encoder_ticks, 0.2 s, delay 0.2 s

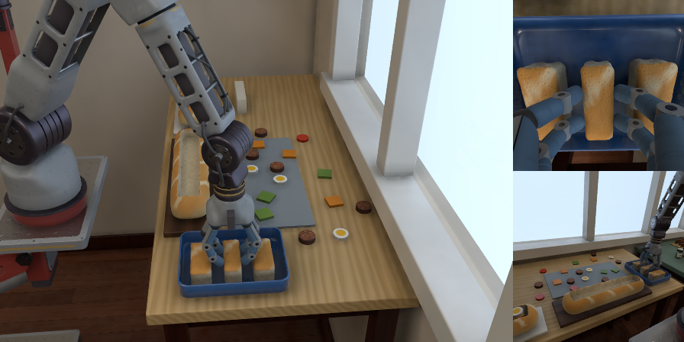R joints 25 28 124 0 28 -25, 678 -190 47, 0 0 -100, 100 0 0, 31, tips 18 -23 146, 18 24 146, -18 24 146, -18 -23 146. Torso joints 427. Base. Camera 651 -1032 779, 8 84 -54, 100 -9 0
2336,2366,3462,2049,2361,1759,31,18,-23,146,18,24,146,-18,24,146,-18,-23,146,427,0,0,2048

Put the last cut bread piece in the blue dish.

2336,2369,3462,2049,2358,1759,33,18,-25,146,18,25,146,-18,25,146,-18,-24,146,427,0,0,2048
